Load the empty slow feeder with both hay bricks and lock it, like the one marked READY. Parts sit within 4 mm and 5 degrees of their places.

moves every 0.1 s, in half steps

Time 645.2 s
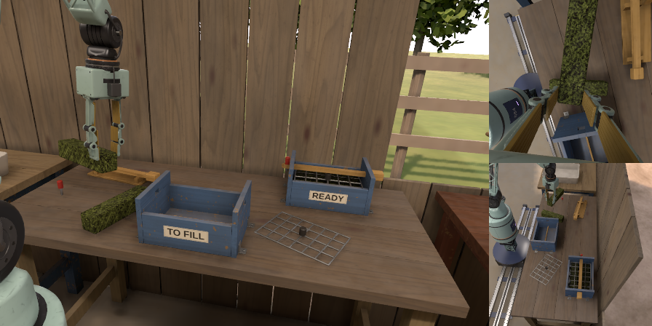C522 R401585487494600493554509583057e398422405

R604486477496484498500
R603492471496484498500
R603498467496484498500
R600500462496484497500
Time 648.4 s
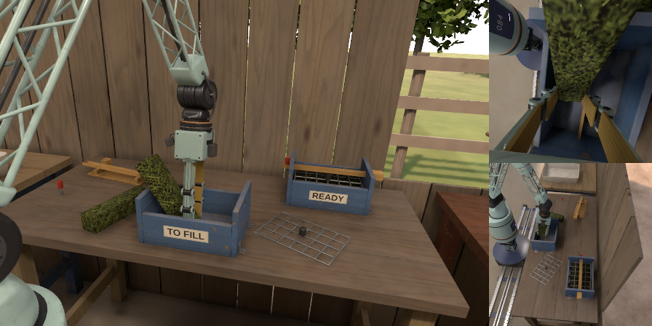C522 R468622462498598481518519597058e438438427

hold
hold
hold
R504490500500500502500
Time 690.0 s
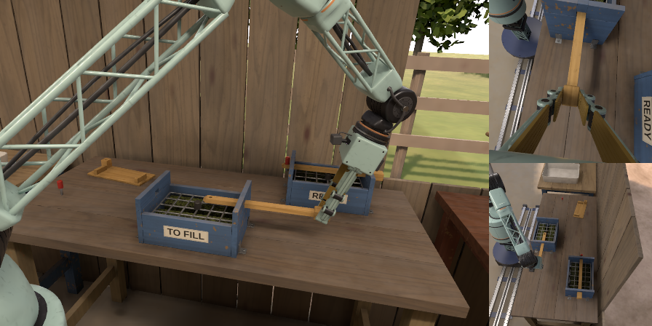C522 R560612455466594506518501598035e502467407

R407496517
R407498517
R407498517
R413498517
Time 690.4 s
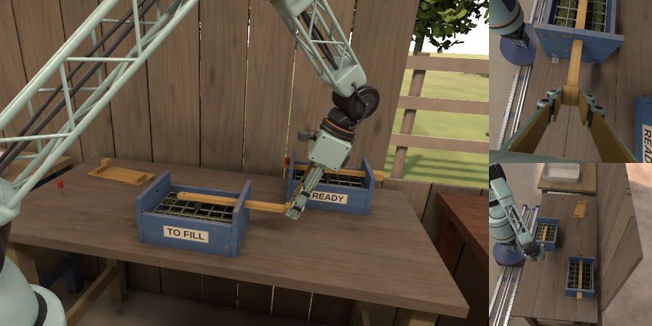C522 R539612458466594506518501598035e490458409

R425498515
R441498513
R461498509
R476500505
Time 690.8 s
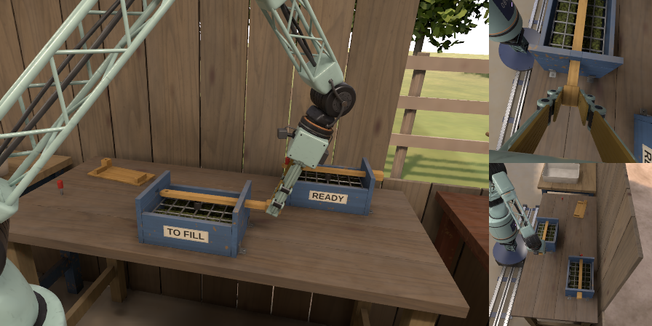C522 R528612461466594505518501598035e483453410

R490498501
R498498500
hold
hold
R498498500
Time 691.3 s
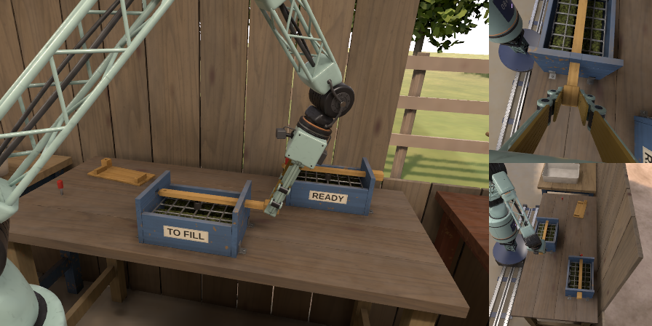C522 R527612461465594505518501598035e483452411

R494500501
R492500501
R490500501500502500500
R488498501
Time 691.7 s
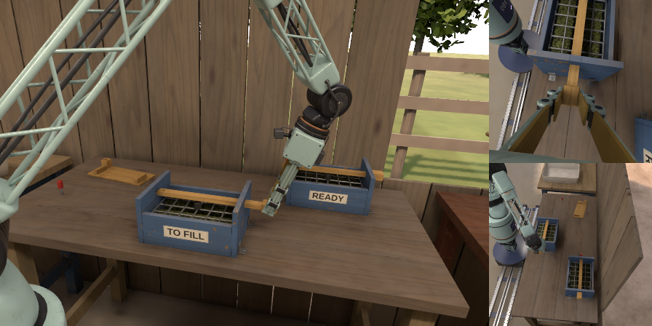C522 R525612461465594506519501598035e482452411

R488498501
R488500503
R488500503
R488500503
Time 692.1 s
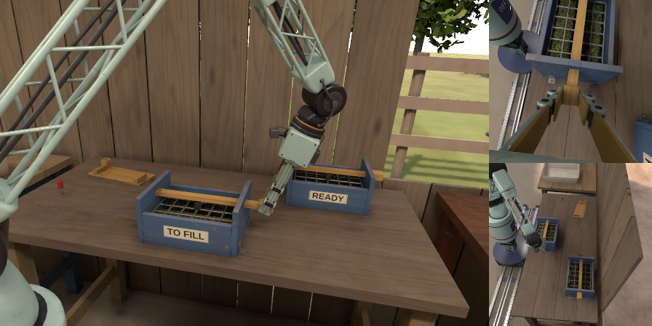C522 R523612462466594506518501598035e480451411

R488500501
R488500501
R490498501
R490498501
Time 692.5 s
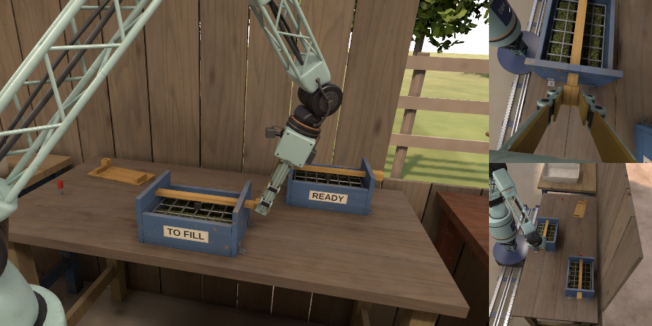C522 R520612462466594506518501598035e479450411

R490500503
R490500503
R488498501
R488498501
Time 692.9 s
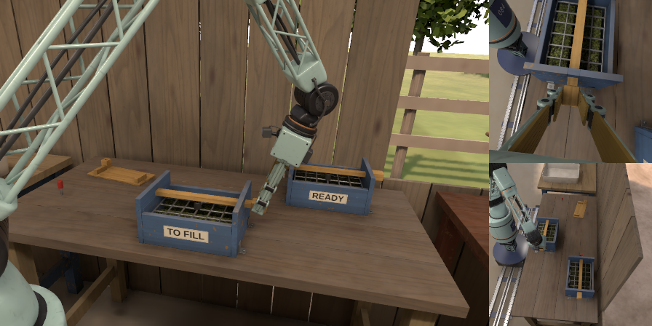C522 R518612462466594506518501598035e478449411

R488498501
R488500501
R488500501
R490500503
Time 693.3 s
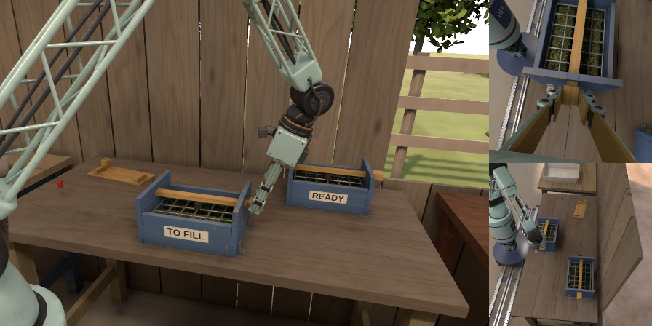C522 R515612463466594506519501598035e476448411

R490498503
R492498501
R496500500
R498500500500500500517
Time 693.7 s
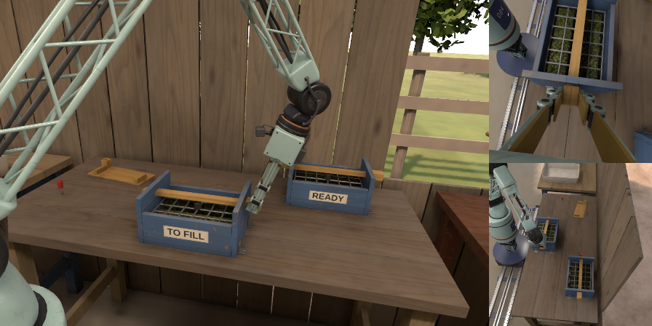C522 R514612463466594506518501598035e475448412

hold
R500500500
hold
hold
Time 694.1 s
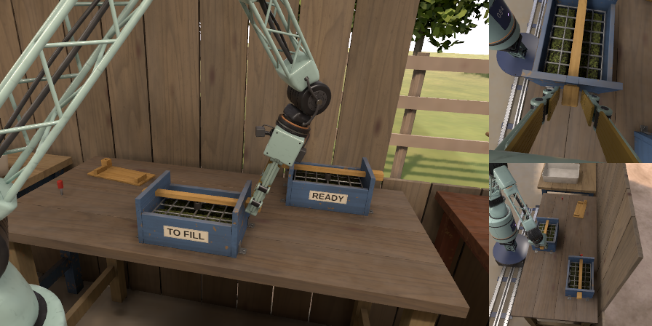C522 R514612463466594506518501598052e475448412

hold
R504478500
R504456500500500500492
R488434503
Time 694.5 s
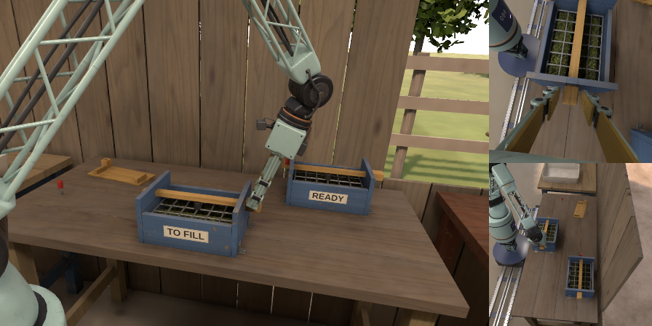C522 R514605463466594506519501598052e473446410

R465430512500500498500
R432442522500500496500
R409464531500500496500
R399480534500498496500
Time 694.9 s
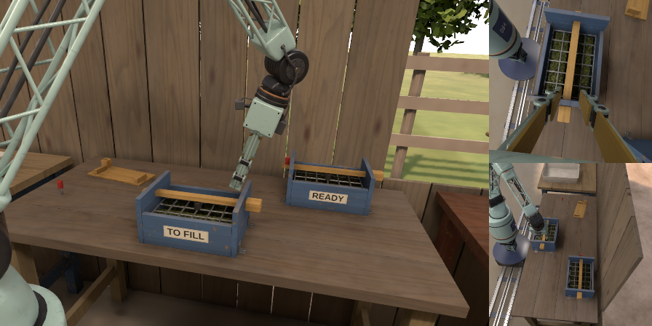C522 R499595468470595506518500598044e458437407

R397484533500498496500
R397490533500500496500
R397492535500500498500
R397494535500500498500
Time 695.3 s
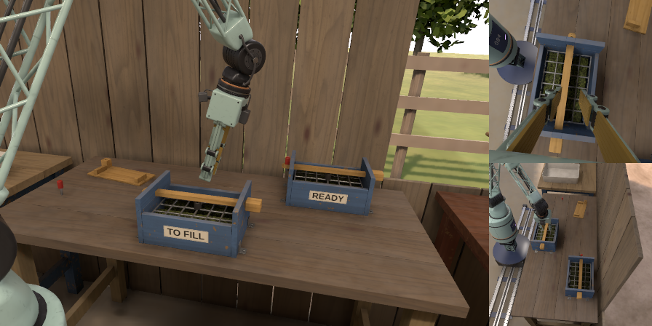C522 R476592475474597504518500598044e442431408

R397496535500500498500
R397498533500500498500
R397500533500500498500
R395502535502500498500
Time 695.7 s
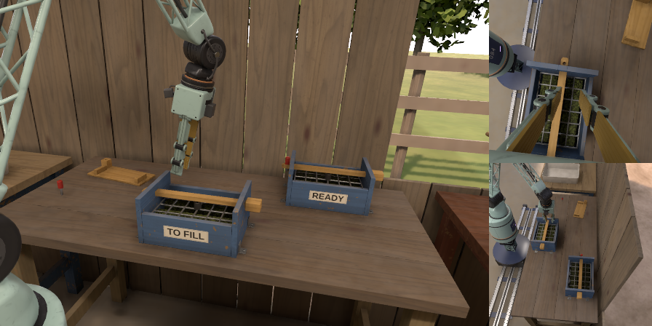C522 R454592483479598503518501598044e429427408

R397504535502500498500
R397506535502500498500
R397508533500500500500
R395510533500500500500
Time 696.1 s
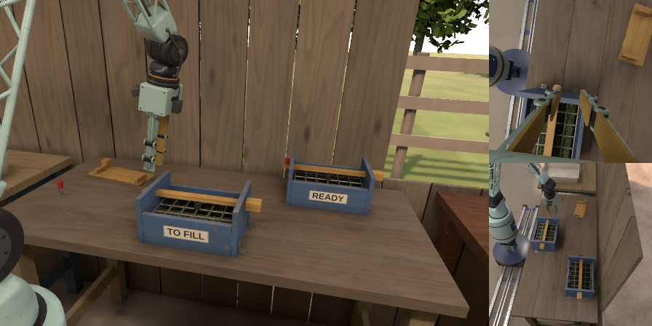C522 R432594490483599502518501598044e417426411

R397514535502500500500
R397514535502500498500
R397516535502500498500
R397518535500500500500
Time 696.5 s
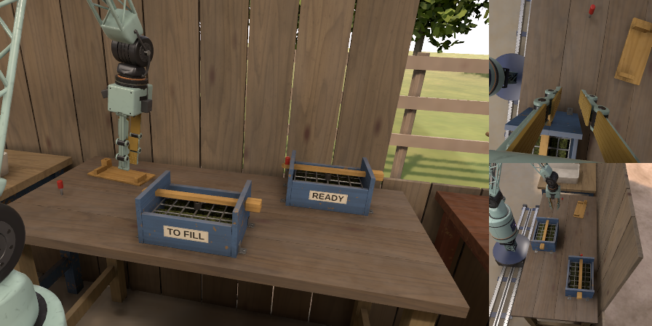C522 R410597497488599502518500598044e406426415

R399520532500500500500
R399522534502500500500
R397524535502500498500
R399526534502500498500
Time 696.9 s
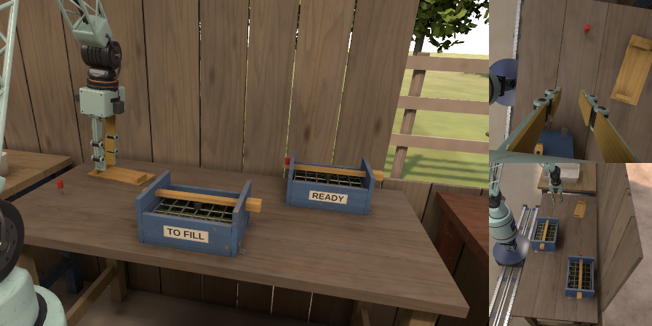C522 R388601504492600501518500598044e396429423

R397526535500500500500
R397526533500500500500
R399526534500500498500
R399526532502500498500
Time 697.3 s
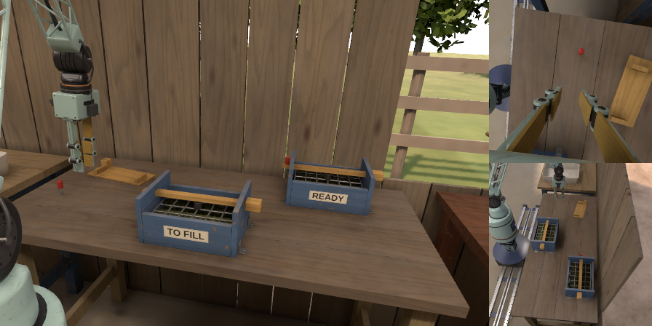C522 R366607511496600500518501598044e383434432

R399526534502500500500
R401526532502500500500
R407526531500500498500
R421520528
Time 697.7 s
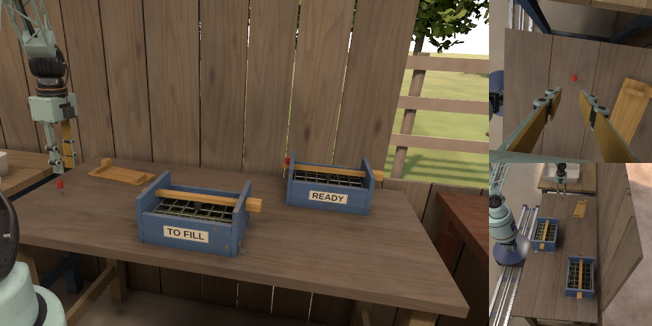C522 R346612518500600500518500598044e370440440

R438516522502500500500
R459510513
R475508509
R491504505
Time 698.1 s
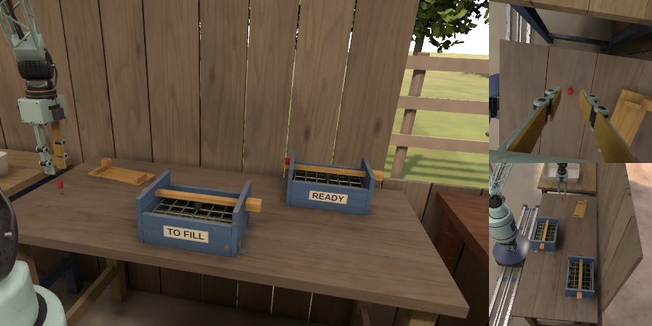C522 R338614520501600500519500598044e364443443

hold
R500500500500500502500
hold
R500504502
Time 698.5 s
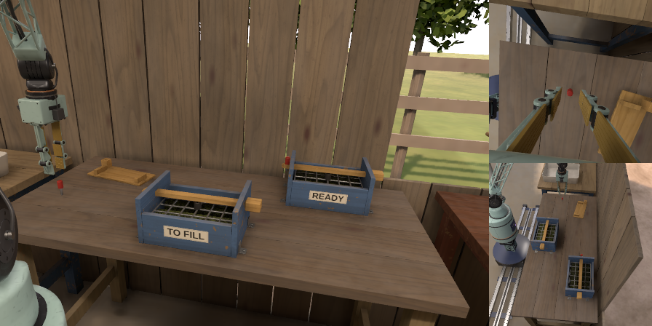C522 R338614520500600500519500598044e364443443

R502522500
R502544500
R502556500
R500554500
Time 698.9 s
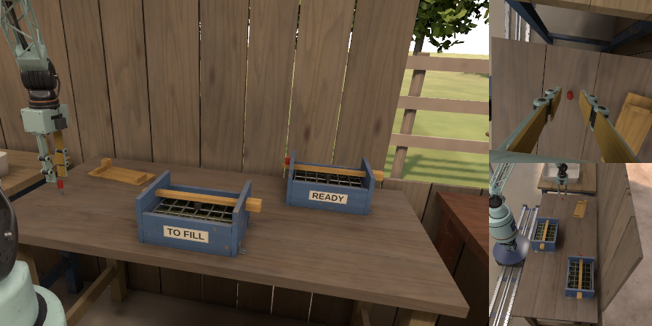C522 R338623520500600500519500598044e363447448

R500540500500500500500
R500526500
R500512502
R500504500
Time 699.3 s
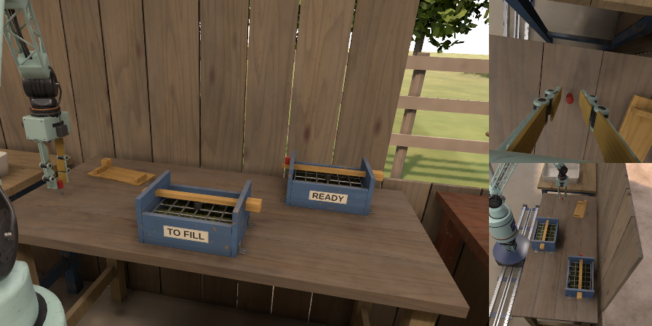C522 R338628520500600500519500598044e361450452

hold
R500498500500500500468
R500500500
hold
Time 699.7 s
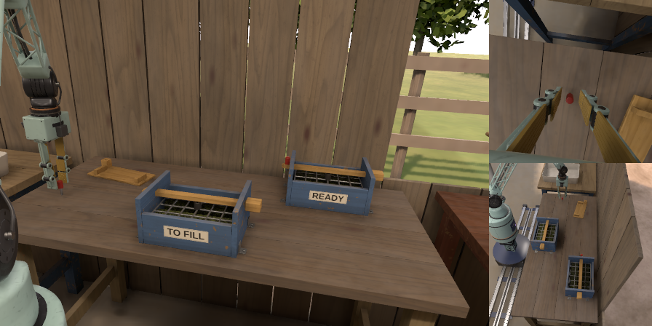C522 R338628520500600500519500598040e361450452

hold
hold
hold
hold
hold
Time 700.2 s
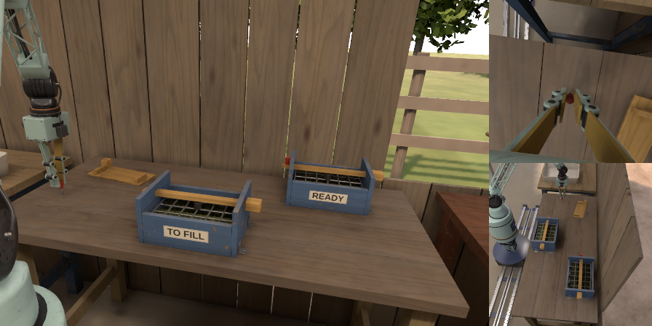C522 R338628520500600500519500598017e361450452

R510480497500500500494
R521460491
R548448478
R571454467
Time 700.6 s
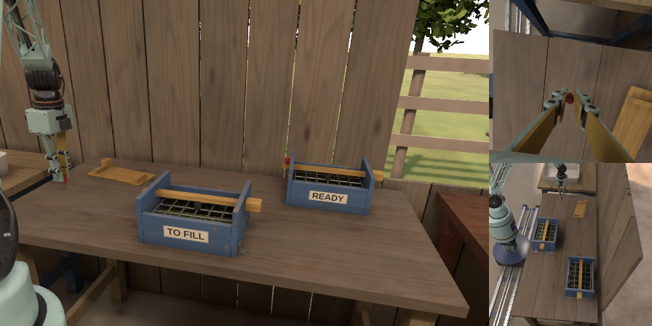C522 R345620517499600501518500598017e366445447

R588456459
R593462456
R595466456
R595466456
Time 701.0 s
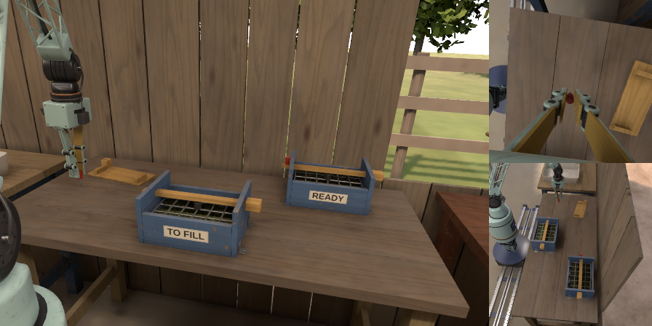C522 R365612508498600501518499598017e378436435

R595464456
R594466458
R593466456
R593468456
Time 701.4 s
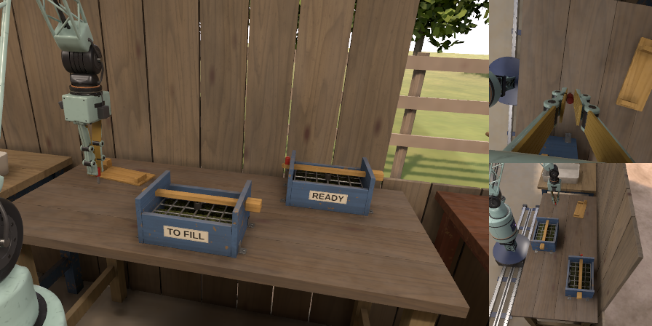C522 R386604498498600501518500598017e390429424

R595468456
R596470458
R597472456
R598474458
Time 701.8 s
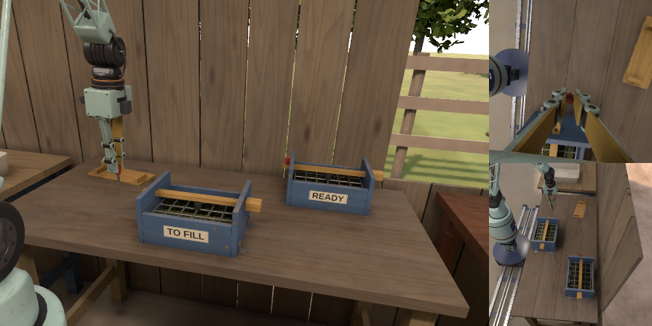C522 R406598489497600501519500598017e399425412

R595480456
R590486459
R577492467
R561498472
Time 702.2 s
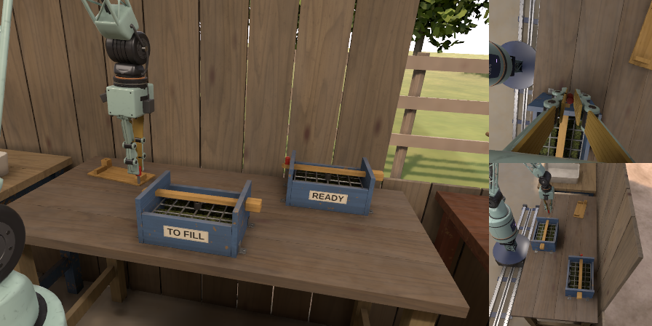C522 R424595481497600501519500598017e406422405

R540502481
R525504489
hold
hold
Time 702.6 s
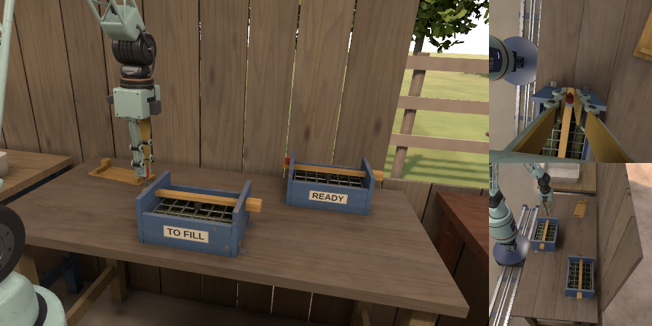C522 R429595479499600500519500598017e408422404

hold
hold
R502500500
R506504499
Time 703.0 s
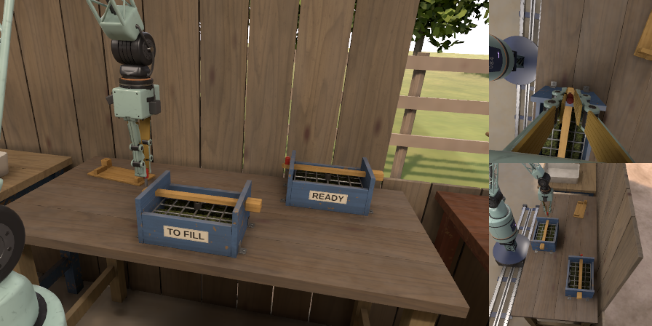C522 R429595479500600500518500598017e408422404

R508506501500498500500
R508506501
R508504499
R506506499
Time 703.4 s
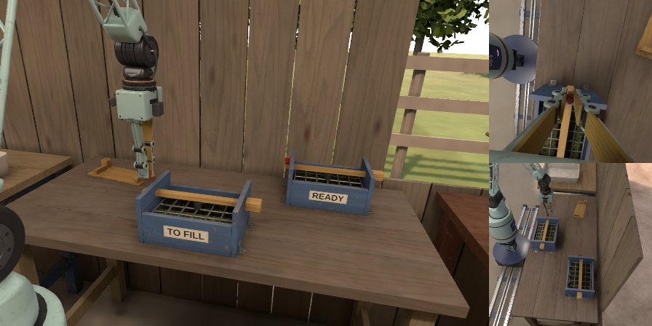C522 R431597479500600500518500598017e409423405

R502508500
R500510500
R500512500
R500512500
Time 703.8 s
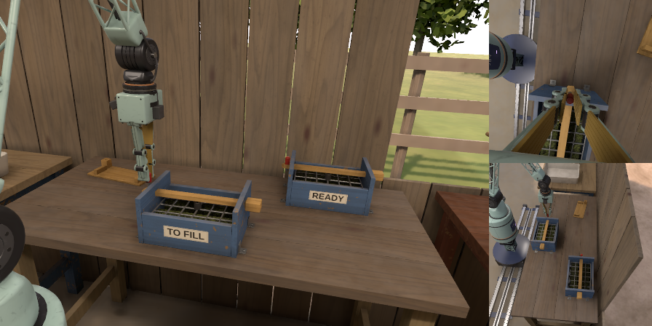C522 R431599479500600500518500598017e409423407

R500510500
R500510500
R500510500
R500510500
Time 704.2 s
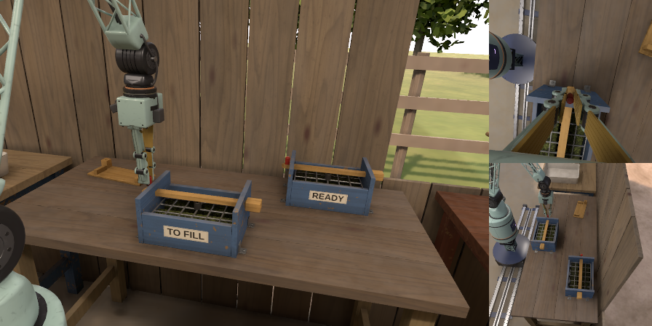C522 R431601479500600500518501598017e410424409

R500510500
R500512500502500500500
R500512500
R500510500
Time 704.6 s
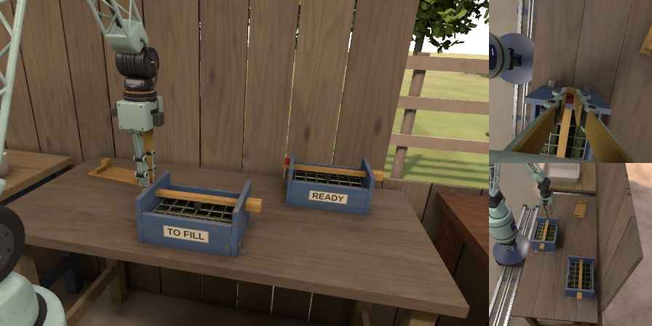C522 R431604479500600500518500598017e410425410

R500510500
hold
hold
hold
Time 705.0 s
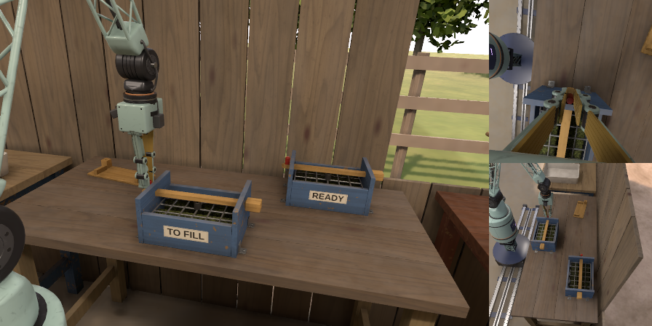C522 R431605479500600500518500598017e411425412

hold
R500500500500500500523
hold
hold
hold
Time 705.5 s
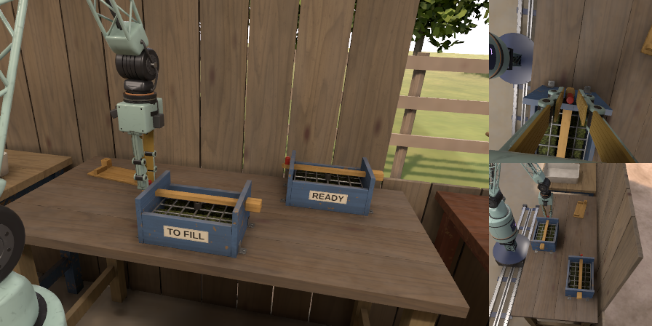C522 R431605479500600500518500598039e411425411

hold
hold
R500498500
R500482500
R498462500500500500540
